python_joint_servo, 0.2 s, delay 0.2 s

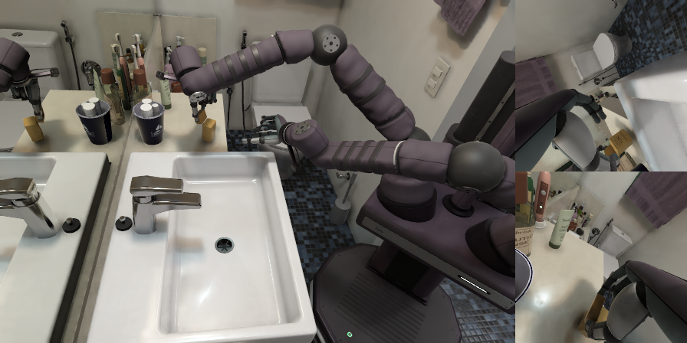R joints 76 29 31 76 -63 85 122, 249 -810 103, -2 4 -100, -90 -43 0, 27, tips 15 11 139, 15 69 140, 7 37 66, -9 37 57, -23 35 52. L joints -51 76 30 81 -111 -11 -28, 224 -613 100, 31 -86 -40, 94 22 24, 62, tips 15 -3 140, 23 -80 140, 7 -81 140, -9 -32 70, -22 -32 62. Torso joints 438. Camera 920 -122 741, -62 -40 -68, -61 78 10
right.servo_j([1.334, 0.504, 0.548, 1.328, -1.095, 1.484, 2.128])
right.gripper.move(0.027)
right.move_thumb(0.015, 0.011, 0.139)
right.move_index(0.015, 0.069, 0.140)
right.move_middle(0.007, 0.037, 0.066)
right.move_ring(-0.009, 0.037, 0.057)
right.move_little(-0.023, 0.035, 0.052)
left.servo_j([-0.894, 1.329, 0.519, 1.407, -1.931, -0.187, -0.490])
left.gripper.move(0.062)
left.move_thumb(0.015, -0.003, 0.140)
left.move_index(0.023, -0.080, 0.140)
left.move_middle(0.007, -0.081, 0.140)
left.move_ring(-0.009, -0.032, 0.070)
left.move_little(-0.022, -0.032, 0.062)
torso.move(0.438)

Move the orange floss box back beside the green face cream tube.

right.servo_j([1.358, 0.709, 0.554, 0.928, -1.220, 1.406, 1.744])
right.gripper.move(0.011)
right.move_thumb(0.016, 0.031, 0.136)
right.move_index(0.017, 0.049, 0.134)
right.move_middle(0.007, 0.036, 0.066)
right.move_ring(-0.009, 0.036, 0.057)
left.servo_j([-0.896, 1.328, 0.516, 1.407, -1.931, -0.189, -0.487])
left.gripper.move(0.063)
left.move_ring(-0.009, -0.032, 0.069)
